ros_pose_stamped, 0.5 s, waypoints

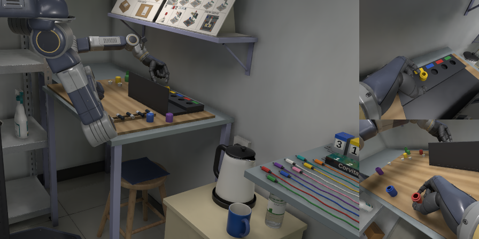R 303 175 891, -19 68 -71, 96 27 0, 14, tips 15 26 125, 15 68 126, 6 44 74, -10 40 66, -21 39 60. L 671 190 937, -9 -61 -78, -99 11 3, 27, tips 16 -17 124, 15 -75 126, 6 -44 68, -10 -41 60, -22 -40 54. Base. Camera -171 -1325 1368, 51 79 -34, 85 -51 8
right_pose: {position: {x: 0.3028, y: 0.1754, z: 0.8908}, orientation: {x: -0.557, y: -0.737, z: -0.231, w: 0.306}}
right_gripper: {position: 0.0145}
right_thumb: {thumb_x: 0.0153, thumb_y: 0.0265, thumb_z: 0.1246}
right_index: {index_x: 0.0151, index_y: 0.0682, index_z: 0.1257}
right_middle: {middle_x: 0.0061, middle_y: 0.0437, middle_z: 0.0741}
right_ring: {ring_x: -0.0100, ring_y: 0.0402, ring_z: 0.0663}
right_little: {little_x: -0.0215, little_y: 0.0392, little_z: 0.0600}
left_pose: {position: {x: 0.6713, y: 0.1899, z: 0.9369}, orientation: {x: 0.635, y: -0.699, z: 0.208, w: 0.254}}
left_gripper: {position: 0.0272}
left_thumb: {thumb_x: 0.0157, thumb_y: -0.0173, thumb_z: 0.1241}
left_index: {index_x: 0.0154, index_y: -0.0753, index_z: 0.1258}
left_middle: {middle_x: 0.0063, middle_y: -0.0439, middle_z: 0.0678}
left_ring: {ring_x: -0.0102, ring_y: -0.0409, ring_z: 0.0597}
left_little: {little_x: -0.0216, little_y: -0.0397, little_z: 0.0542}
base: {forward: 0.0000, left: 0.0000, turn_left: 0.000}

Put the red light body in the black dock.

right_pose: {position: {x: 0.3592, y: 0.1563, z: 0.9434}, orientation: {x: -0.560, y: -0.735, z: -0.232, w: 0.305}}
right_gripper: {position: 0.0000}
right_thumb: {thumb_x: 0.0161, thumb_y: 0.0382, thumb_z: 0.1214}
right_index: {index_x: 0.0165, index_y: 0.0551, index_z: 0.1224}
right_middle: {middle_x: 0.0061, middle_y: 0.0438, middle_z: 0.0693}
right_ring: {ring_x: -0.0100, ring_y: 0.0401, ring_z: 0.0612}
right_little: {little_x: -0.0205, little_y: 0.0397, little_z: 0.0561}
left_pose: {position: {x: 0.5981, y: 0.2581, z: 0.9556}, orientation: {x: 0.723, y: -0.665, z: 0.084, w: 0.169}}
left_gripper: {position: 0.0278}
left_thumb: {thumb_x: 0.0156, thumb_y: -0.0165, thumb_z: 0.1241}
left_index: {index_x: 0.0154, index_y: -0.0763, index_z: 0.1258}
left_middle: {middle_x: 0.0063, middle_y: -0.0439, middle_z: 0.0742}
left_ring: {ring_x: -0.0102, ring_y: -0.0404, ring_z: 0.0658}
left_little: {little_x: -0.0217, little_y: -0.0396, little_z: 0.0571}
